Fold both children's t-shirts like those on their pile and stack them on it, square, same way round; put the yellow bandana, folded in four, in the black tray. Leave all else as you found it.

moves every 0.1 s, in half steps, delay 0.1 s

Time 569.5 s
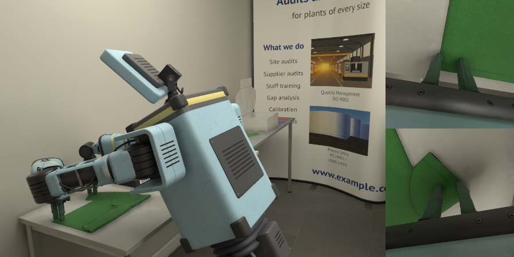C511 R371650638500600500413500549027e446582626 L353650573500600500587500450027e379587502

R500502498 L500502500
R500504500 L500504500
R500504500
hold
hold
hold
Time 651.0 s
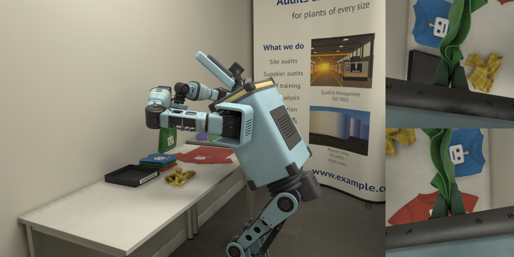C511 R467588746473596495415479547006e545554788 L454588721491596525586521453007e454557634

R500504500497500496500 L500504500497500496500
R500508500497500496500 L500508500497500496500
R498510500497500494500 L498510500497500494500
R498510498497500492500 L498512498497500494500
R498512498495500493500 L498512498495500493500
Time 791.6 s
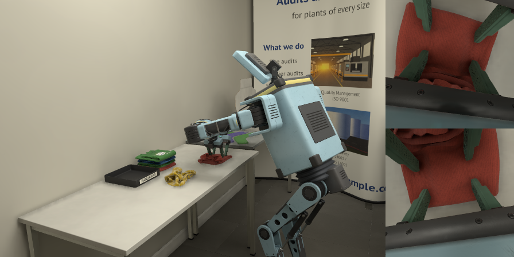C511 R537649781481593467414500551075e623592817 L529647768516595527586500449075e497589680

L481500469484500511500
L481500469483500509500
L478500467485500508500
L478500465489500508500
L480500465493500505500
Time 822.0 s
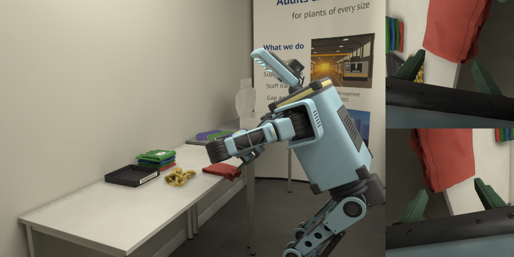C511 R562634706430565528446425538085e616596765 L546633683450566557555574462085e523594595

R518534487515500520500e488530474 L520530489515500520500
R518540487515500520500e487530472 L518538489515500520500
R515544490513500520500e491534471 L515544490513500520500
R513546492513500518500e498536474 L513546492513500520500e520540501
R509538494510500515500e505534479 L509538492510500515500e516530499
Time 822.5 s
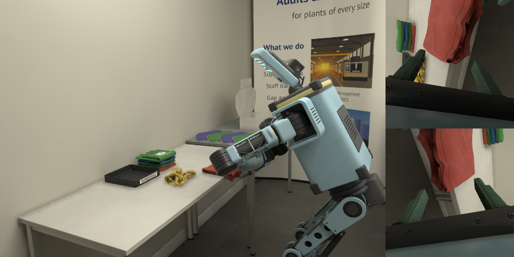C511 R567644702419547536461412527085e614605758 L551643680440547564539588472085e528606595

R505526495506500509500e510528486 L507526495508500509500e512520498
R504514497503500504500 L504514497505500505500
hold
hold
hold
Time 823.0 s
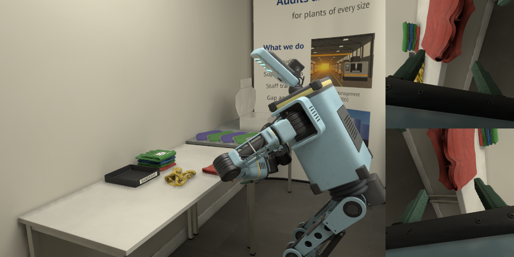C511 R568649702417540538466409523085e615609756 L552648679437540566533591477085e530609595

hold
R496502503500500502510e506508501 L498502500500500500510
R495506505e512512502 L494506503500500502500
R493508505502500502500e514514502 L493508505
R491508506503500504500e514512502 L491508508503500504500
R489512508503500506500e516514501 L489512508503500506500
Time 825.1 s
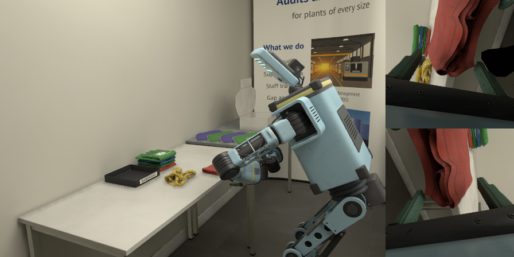C511 R554652712413526541479403515095e620611759 L541649688432526569521597485095e529608597

R504470497 L498474500
R502472500498500498500 L496476503498500498500
R498476500 L493480505
R496480501 L491486508
R493486505 L487492508
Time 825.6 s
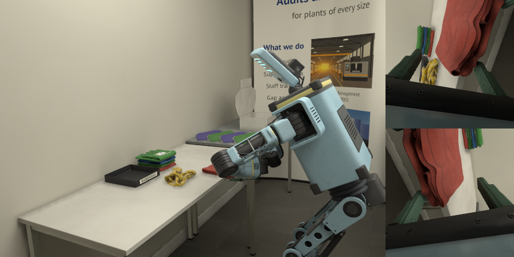C511 R555645711413527541478404516095e620609761 L540643688433527569522596484095e528605596

R491492508 L487494510
R491496508 L489498508e495490505
R491496506 L493498505
L494500503
hold
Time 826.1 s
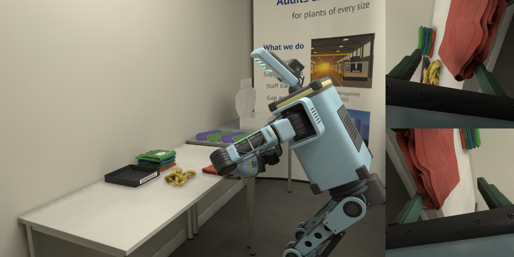C511 R553643713413527541478404516095e620607762 L537642690433527569522596484095e527603597

hold
hold
hold
R502504500500500500495e496496501 L502504500500500500495
R502508500 L504508497
R504512497500500500495 L504512497500500500495
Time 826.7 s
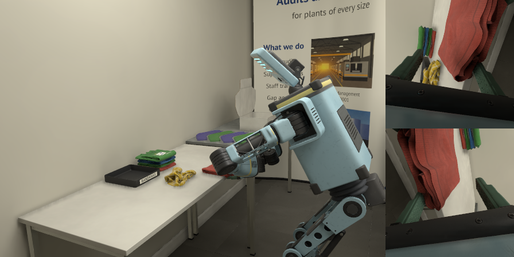C511 R553644713413527541478404516090e619607762 L537643690433527569522596484090e527604597

R505516495 L504516497
R505518495500500500495 L506518497500500500495
R506516497 L508518497
R506516497500500500495 L506516497500500500495
R505516495 L506516497
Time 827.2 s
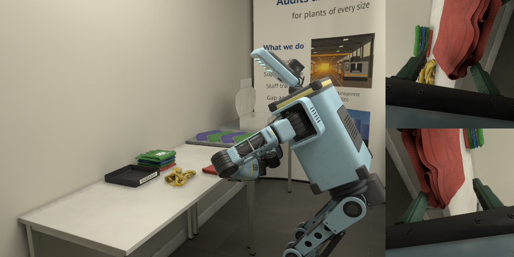C511 R554648712413527541478404516075e620610761 L538647689433527569522596484075e529606597

R505514495500500500495 L506514497500500500495
R504510497 L504512497
R502504500500500500495 L500506498500500500495
hold
R500500500500500500495 L500500500500500500495
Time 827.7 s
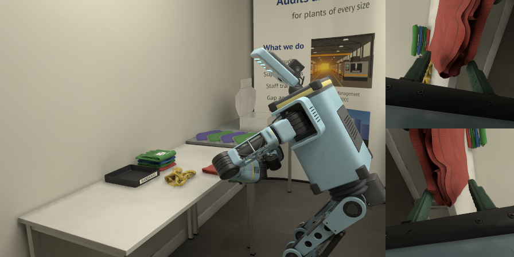C511 R555651711413527541478404516065e621611760 L539650688433527569522596484065e529608597

hold
R500500500500500500495 L500500500500500500495
hold
R500500500500500500495 L500500500500500500495
hold
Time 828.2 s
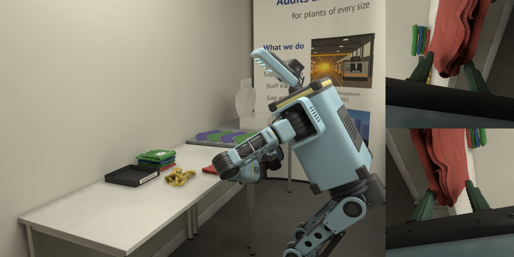C511 R555651711413527541478404516050e621611760 L539650688433527569522596484050e529608597

R500500500500500500495 L500498500500500500495
hold
R500500500500500500495 L500500500500500500495
hold
R500500500500500500495 L500500500500500500495
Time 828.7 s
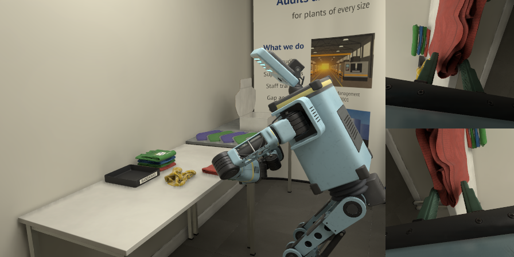C511 R555651711413527541478404516040e621611760 L539649689433527569522596484040e529608597

hold
R500500500500500500495 L500500500500500500495
hold
R500500500500500500495 L500500500500500500495
hold
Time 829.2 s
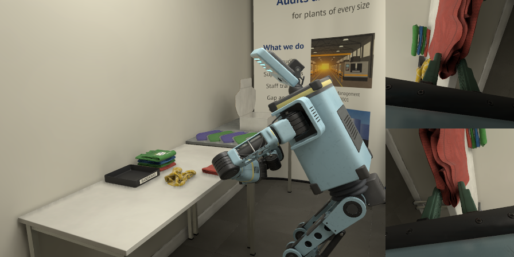C511 R555651711413527541478404516025e621611760 L539649689433527569522596484025e529608597

R500500500500500500495 L500500500500500500495
hold
R500500500500500500495 L500500500500500500495
hold
R500500500500500500495 L500500500500500500495
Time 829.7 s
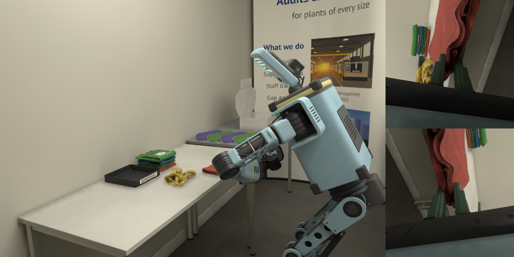C511 R555651711413527541478404516015e621611760 L539649689433527569522596484016e529608597

hold
R500500500500500500497 L500500500500500500497
hold
R500500500500500498497 L500500500500500500497
hold
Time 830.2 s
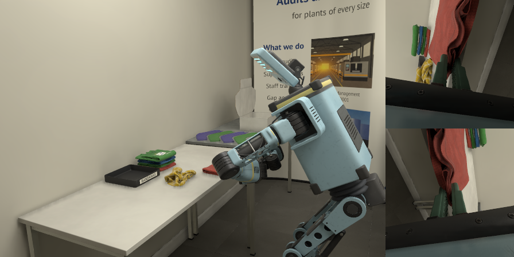C511 R555650711413527541478404516008e621611760 L539649689433527569522596484009e529608597

R500502500
hold
L500500500500500500497
L500500500500500500505
L500502500500500500505
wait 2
L500500500
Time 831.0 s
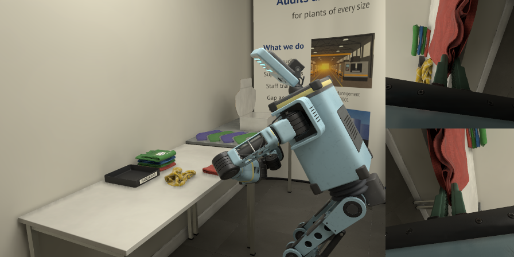C511 R555650711413527541477404516008e621611760 L539650689433527569522596484009e529608597

R500496500498500498500 L500496500499500496500e494490503
R500488500495500495500 L498488500497500494500
R498478500494500491500 L496476503492500491500
R496468503492500487500e495472517 L496466503490500487500
R493458505487500484500e493462521 L494458503487500482500
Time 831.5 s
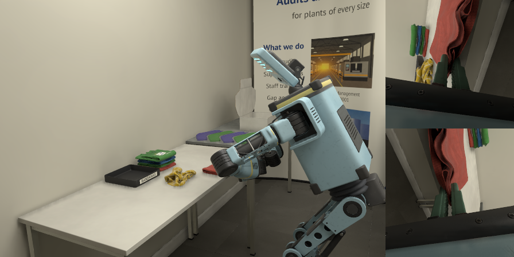C511 R555646711415534540471406520008e620608762 L539645689435534568528594480009e527603597

R491448506484500478500 L490450504484500478500
R491444506484498476500 L489446506482500477500
R489442506482498475500 L487444508482500475500e476434504
R483446509482500475500 L484448511481500473500e479430506
R478450514481500473500 L480450511481500473500
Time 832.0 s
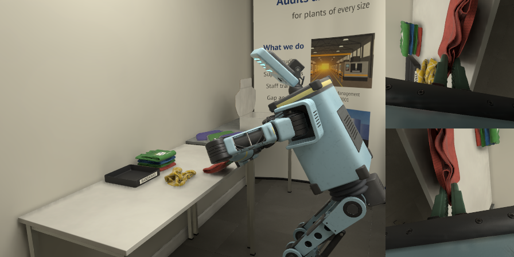C511 R551632713425558532452419534008e619596768 L536631691445558560548581466008e521588597

R474452516481500473500 L474454514479498473500
R471454519481498473500 L471456519479498473500
R469456521481498473500 L471458521479500473500
R467456522481498473500 L471456519481500473500
R471452519482500475500 L473454519481498473500
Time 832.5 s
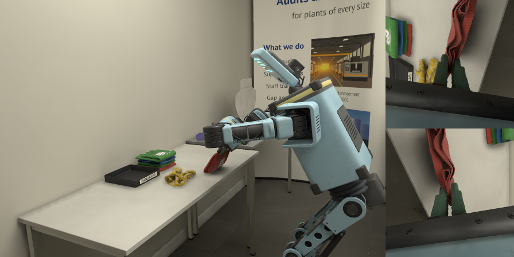C511 R543619718442579519434440545008e618585772 L528618696461579548566560454008e519573599

R476450514482500475500e486456500 L476452516482498475500
R482446513484498476500 L484446513484500476500
R486440512487498480500 L487442510486500478500e504456524
R487438510489498482500 L489440510487498482500
R487434510489498482500 L489436510487498484500
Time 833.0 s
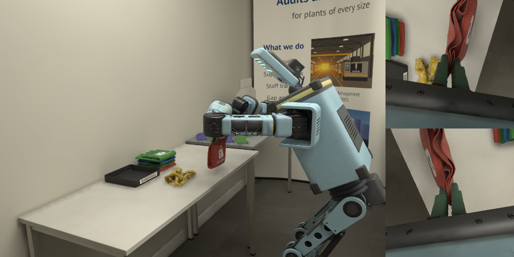C511 R538604722459591507423462551007e614573770 L523603699478591536577538449008e519561605

R489436510489498482500 L491436508487498482500
R491434508489500484500 L493434507489498484500
R495436505490500485500 L495438505490498485500
R497444505492498489500 L496446503492498487500
R497456505494498491500 L498456502492500489500
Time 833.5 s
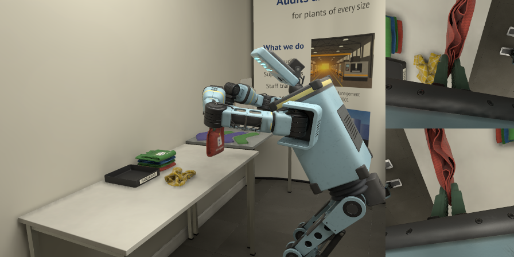C511 R536587724473596497418478553007e609564767 L521586701492596526582522447008e521554613

R498468502497500492500 L500468502495500493500
R500480500497500494500 L500480502
L500492500
hold
L500502500498500498500
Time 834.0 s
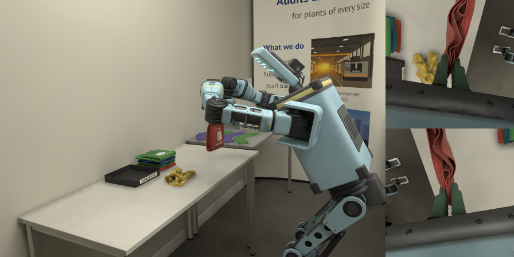C511 R536583724477597494417483553007e608561765 L521581701495597524583518447008e522551615

R500500502
hold
hold
hold
hold
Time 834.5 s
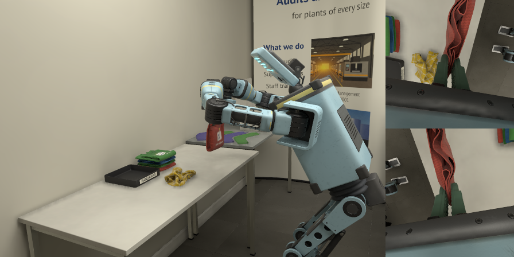C511 R536583724477597495417483553007e608561765 L521581701495597524583517446008e522551615

hold
hold
hold
hold
hold
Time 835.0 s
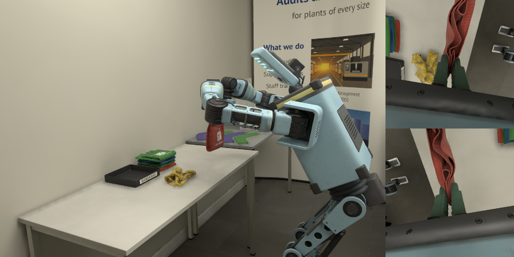C511 R536583724477597495417483553007e608561765 L521582701495597524583517446008e522551615

hold
hold
hold
hold
hold
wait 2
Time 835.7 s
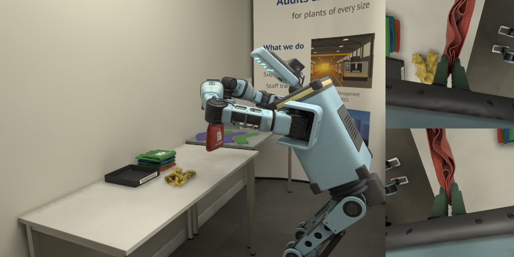C511 R536583724477597495417483553007e608561765 L521582701495597524583517446008e522551615

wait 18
B501500500
B507502500
B518505500
B531508500
B542511500
B550513500
